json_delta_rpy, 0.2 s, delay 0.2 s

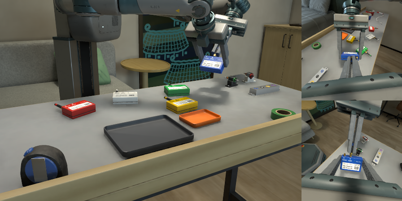R 761 -253 910, 6 65 -76, 99 -11 -1, 79. L 758 -219 937, -11 -76 -64, -99 0 16, 7. Camera 992 -1201 1095, -43 84 -34, 89 46 0

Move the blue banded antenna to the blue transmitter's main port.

{"right": {"grip": 0.51}, "left": {"position": {"x": 0.8, "y": 0.1, "z": 0.5}, "rotation": {"roll": 0.5, "pitch": 2.1, "yaw": 1.7}, "grip": 0.00}}
